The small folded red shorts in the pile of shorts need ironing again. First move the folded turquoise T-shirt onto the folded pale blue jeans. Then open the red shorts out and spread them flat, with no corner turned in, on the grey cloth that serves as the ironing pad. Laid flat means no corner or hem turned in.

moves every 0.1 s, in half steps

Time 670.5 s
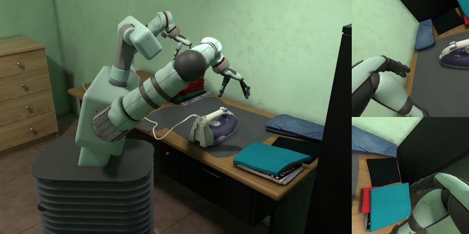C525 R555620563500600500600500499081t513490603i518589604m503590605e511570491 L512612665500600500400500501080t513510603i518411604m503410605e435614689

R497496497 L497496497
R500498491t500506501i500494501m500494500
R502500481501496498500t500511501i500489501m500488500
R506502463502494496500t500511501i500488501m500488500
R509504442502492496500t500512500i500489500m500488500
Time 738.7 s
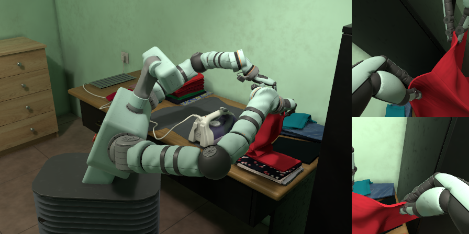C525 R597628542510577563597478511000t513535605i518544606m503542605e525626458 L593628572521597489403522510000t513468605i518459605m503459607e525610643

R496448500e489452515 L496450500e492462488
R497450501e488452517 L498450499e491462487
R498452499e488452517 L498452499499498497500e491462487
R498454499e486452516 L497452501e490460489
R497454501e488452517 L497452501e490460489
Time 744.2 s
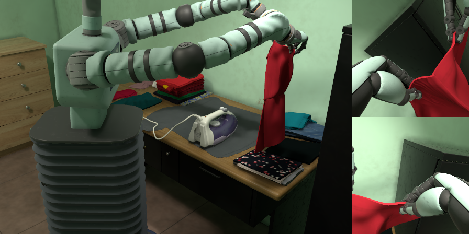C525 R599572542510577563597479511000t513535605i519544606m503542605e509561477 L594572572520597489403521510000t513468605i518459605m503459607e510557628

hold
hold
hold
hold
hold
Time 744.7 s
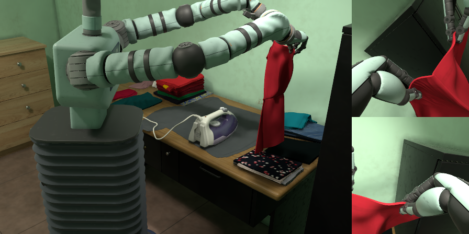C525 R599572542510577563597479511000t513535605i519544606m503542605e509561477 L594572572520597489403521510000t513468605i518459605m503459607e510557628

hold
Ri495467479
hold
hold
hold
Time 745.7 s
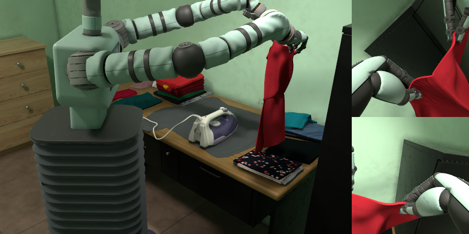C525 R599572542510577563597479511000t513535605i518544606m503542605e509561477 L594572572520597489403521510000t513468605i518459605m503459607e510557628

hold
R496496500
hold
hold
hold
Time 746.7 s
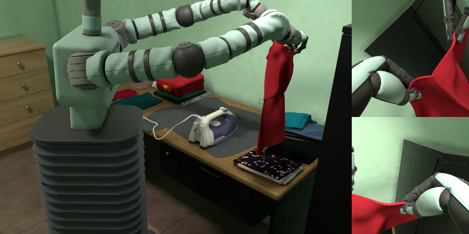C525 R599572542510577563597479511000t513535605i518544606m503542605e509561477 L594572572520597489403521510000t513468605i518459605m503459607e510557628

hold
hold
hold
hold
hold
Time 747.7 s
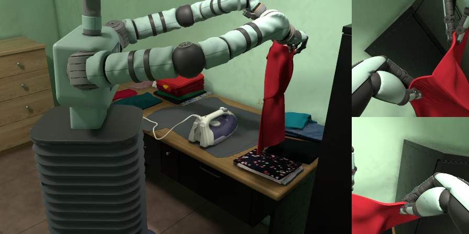C525 R599572542510577563597479511000t513535605i518544606m503542605e509561477 L594572572520597489403521510000t513468605i518459605m503459607e510557628

hold
hold
hold
hold
hold
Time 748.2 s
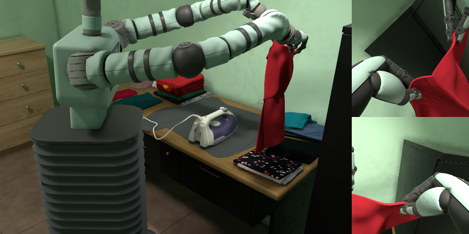C525 R599572542510577563597479511000t513535605i518544606m503542605e509561477 L594572572520597489403521510000t513468605i518459605m503459607e510557628

hold
hold
hold
hold
hold
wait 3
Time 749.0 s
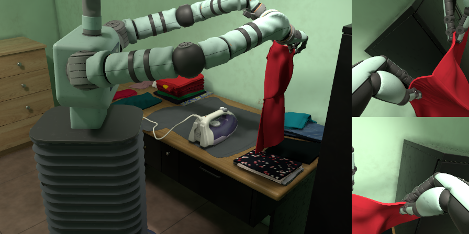C525 R599572542510577563597479511000t513535605i518544606m503542605e509561477 L594572572520597489403521510000t513468605i518459605m503459607e510557628

hold
hold
hold
hold
hold
hold
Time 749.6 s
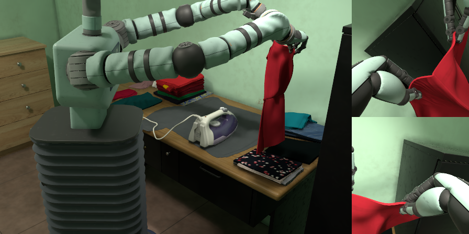C525 R599572542510577563597479511000t513535605i518544606m503542605e509561477 L594572572520597489403521510000t513468605i518459605m503459607e510557628

hold
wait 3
R491488505499500497500 L491488505500498500500
R487480509497500492500 L486478511501494498500
R479466517493500486500 L477462520502490496500
R472452522489502480500 L469450525502488495500
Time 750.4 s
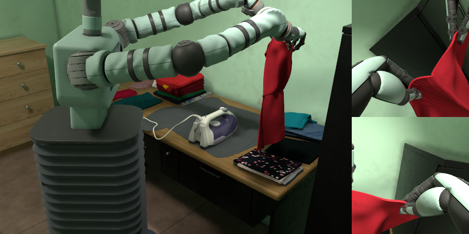C525 R597568544514578561596474511000t513535605i519545606m503542606e508559475 L592568574522597491403522506000t513468605i518459605m503459607e509555631

R467442529487502474500 L463438532502484495500
R464436534487502472500i495467479 L459432536503482493500
R462436535487502472500 L456432539503482493500
R460440539486500474500 L455436541502480495500
R455452545488500477500 L451448546501480498500
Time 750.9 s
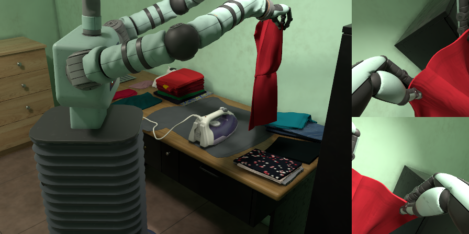C525 R589553553535579550587453515000t513535605i519544606m503542606e504547474 L581551584529596497405529490000t513468605i518459605m503459607e504545638

R450464552490498482500 L444460551500482500500
R444476560494498489500 L436474559499484502500
R439486567497498492500 L431484563499484506500
R435492569496496494500 L428490566498482508500
R435494569498496495500 L428492566498482508500
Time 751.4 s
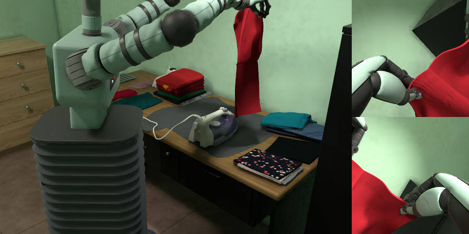C525 R574547570543578546581444519000t513535605i519544606m503542606e503540480 L565545601527596501407527474000t513468605i518459605m503459607e493539652

R433494568498496495500 L428492566498484508500
R434494567498496495500 L428492566498484508500
R436494568498496495500 L426494565498484510500
R435494569 L426492565498484510500
R433494568497496497500 L428492566498482508500i496528481
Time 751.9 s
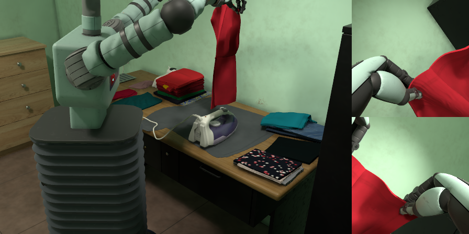C525 R557546589545577546578441522000t513535605i519544606m503542606e502534491 L545544620521598502411520460000t513468605i518459605m503459607e477536666

R434494567498496495500 L429492564497482507500
R436496568498494495500 L427496563496484509500
R439500567499492497500 L429502564494484513500
R439508567497490501500 L431508565493484515500
R441516566498486504500e498510552 L431514563491482516500
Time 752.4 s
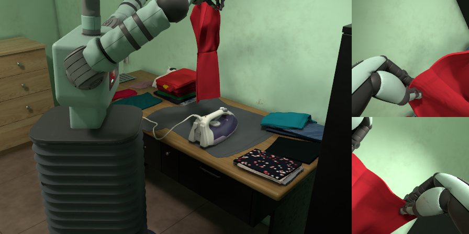C525 R540547609544577547575440529000t513535605i519544606m503542606e499530507 L526545638513599500417511446000t514468605i518459605m503459607e459538677

R444522565498484505500e501518551 L432522561489482519500
R446526565498482508500 L434528562486484520500
R448532564498480508500 L439532560487484518500
R451538559497482507500 L443538557487484518500
R460550550497486507500e496522542 L452550548488484517500
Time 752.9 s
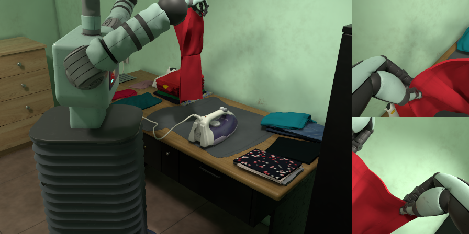C525 R526556628531581551573446542000t513535605i519544606m503543606e498535520 L509554656497599489426491433000t514468605i518459605m503459607e442546684

R468560540499488506500e496520538 L462560540490486513500
R479562528499490506500 L474562528491490509500
R486560516498494505500 L483558518495492506500
R490546508497496503500 L491544509498494505500
R492528503 L494528504498496504500
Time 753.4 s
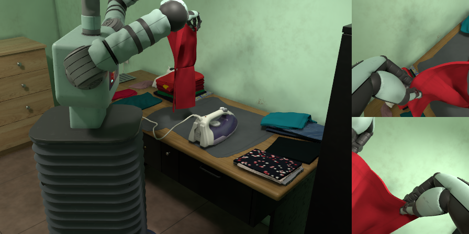C525 R521573636523583551572451549000t513535605i519544606m503543606e499542527 L503570663490598482434480427000t514467605i518458605m503459607e431553686

R496512500499500502500 L495512502
hold
hold
Li496529481
hold
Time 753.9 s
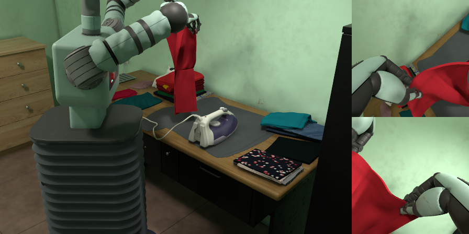C525 R520575636522584550572451549000t513535605i519544606m503543606e499543528 L502573664490598481435479427000t514467605i518458605m503459607e430554686

hold
R500496496 L498494495
L499494493
R498498495
hold
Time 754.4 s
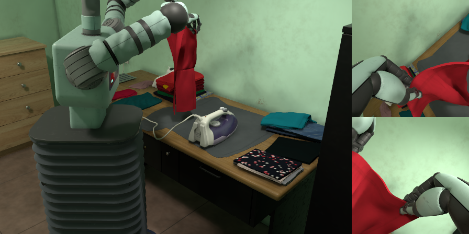C525 R521575636522584550572451549000t513535605i519544606m503543606e499543528 L502572663490598481435479427000t514468605i518458605m503459607e430554686

R497496497
hold
hold
hold
hold
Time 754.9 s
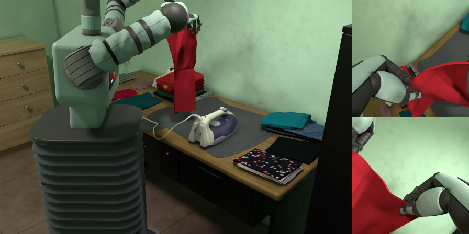C525 R521575636522584550572451549000t513535605i519544606m503543606e499543528 L502572663490598481435479427000t514468605i518458605m503459607e430554686

hold
hold
hold
hold
hold
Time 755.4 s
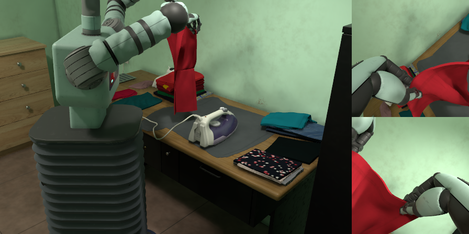C525 R521575636522584550572451549000t513535605i519544606m503543606e499543528 L502572663490598481435479427000t514468605i518458605m503459607e430554686

hold
hold
hold
hold
hold
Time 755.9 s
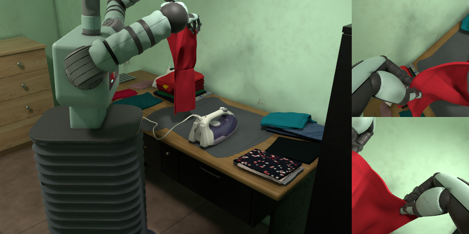C525 R521575636522584550572451549000t513535605i519544606m503543606e499543528 L502572663490598481435479427000t514468605i518458605m503459607e430554686

hold
hold
hold
hold
hold
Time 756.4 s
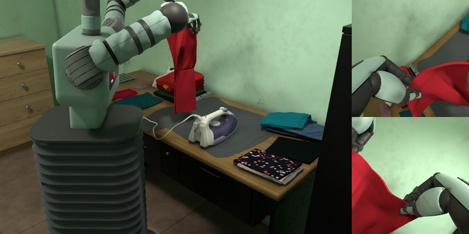C525 R521575636522584550572451549000t513535605i519544606m503543606e499543528 L502572663490598481435479427000t514468605i518458605m503459607e430554686

hold
hold
hold
hold
hold
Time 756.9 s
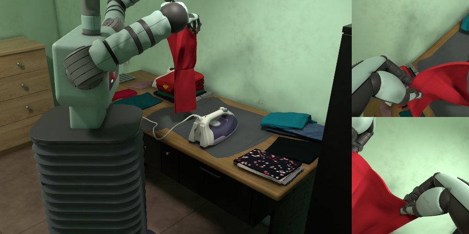C525 R521575636522584550572451549000t513535605i519544606m503543606e499543528 L502572663490598481435479427000t514468605i518458605m503459607e430554686

hold
hold
hold
hold
hold
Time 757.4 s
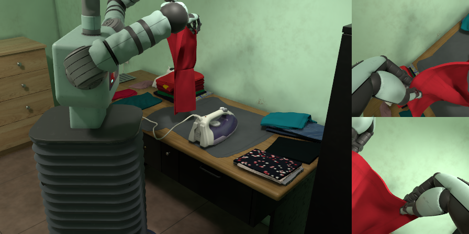C525 R521575636522584550572451549000t513536605i519544606m503543606e499543528 L502572663490598481435479427000t514468605i518458605m503459607e430554686

R493500492 L494498495498502499500
R488502488501502503500 L492500490497504501500
R481504480499504506500 L487504485499510502500
R474508475498506508500 L483508479498514504500
R468512470498506510500 L479512475496516505500
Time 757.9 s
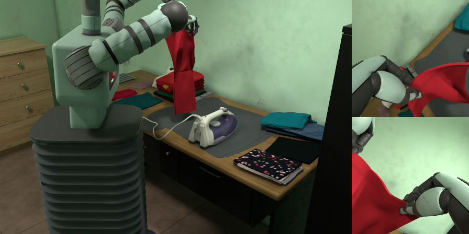C525 R517577632520584549575454547000t513536605i519544606m503543606e499541525 L500574661487597481430477432000t514467605i518458605m503459607e429555686

R463514465499508513500 L478514472496518505500
R462514463499508513500 L477514469496520505500
R462514463499508513500 L477514469496520505500
R464516464497508512500 L478514472496520505500e493516501
R467520467497506512500 L481516474496520505500
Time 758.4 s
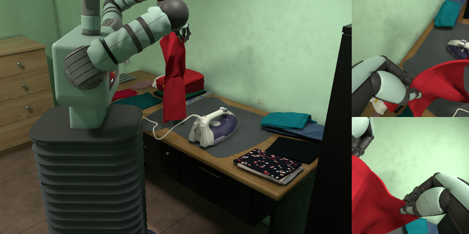C525 R507581623514587547583464542000t513536605i519544606m503543606e500538521 L494579654479596480420472447000t514467605i518458605m503459607e425557686

R476524476498506510500i495467479 L485522480497516503500
R485530484498504510500 L491530487498510504500
R495536496498502508500 L499536497499506502500
R505542504498500505500 L506540505
R513542510498498504500 L513542510
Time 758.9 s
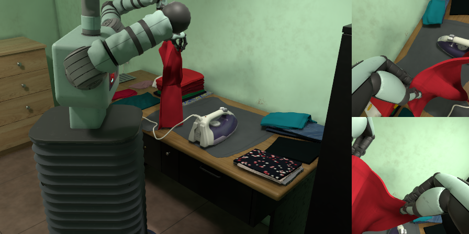C525 R504591621509589545587471540000t513536605i519545606m503542606e501542521 L493589652475595481416469455000t513467605i518458605m503459607e423560686

R518542513501498503500 L516542514
R521540516501496503500 L518540517500498500500e504510502
R522538519504494502500 L520538518
R525538518504494502500 L522536519
R523538517504494502500 L520536518501498498500
